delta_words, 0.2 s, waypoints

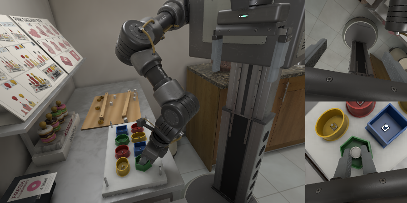R -72 459 452, -50 85 18, 34 0 94, 20. L 185 110 350, 0 100 0, -61 0 79, 110. Base. Camera 506, -4 44 90, 100 8 0

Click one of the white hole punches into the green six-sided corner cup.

R right 0 tipaway 0 open 15 L right 0 B500500500
